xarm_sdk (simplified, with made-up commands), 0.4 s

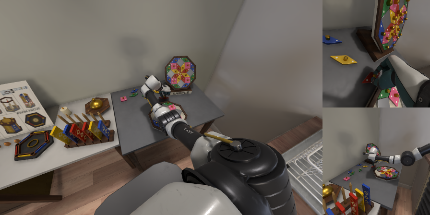R 594 -426 823, 0 -3 -100, 9 -100 3, 1, tips 15 36 124, 16 59 125, 7 44 63, -10 42 57, -22 41 51. Base. Camera 79 -47 1433, 53 -37 -76, -55 -84 2
arm.set_servo_cartesian([594.2, -426.5, 823.5, 178.2, -0.1, 4.9])
arm.set_gripper_position(6)
arm.move_thumb(15.3, 35.8, 124.1)
arm.move_index(15.7, 58.8, 125.2)
arm.move_middle(6.6, 44.3, 63.2)
arm.move_ring(-10.2, 41.7, 56.7)
arm.move_little(-21.7, 41.2, 51.3)
base.move(0.0, 0.0, 0.0)

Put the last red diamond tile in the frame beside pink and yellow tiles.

arm.set_servo_cartesian([565.7, -421.1, 859.0, 178.3, -0.1, 12.4])
arm.set_gripper_position(0)
arm.move_thumb(15.9, 43.7, 121.9)
arm.move_index(16.5, 51.5, 123.0)
arm.move_middle(6.6, 45.0, 62.7)
arm.move_ring(-10.4, 41.7, 56.8)
arm.move_little(-21.5, 41.9, 50.6)
base.move(0.0, 0.1, 0.0)
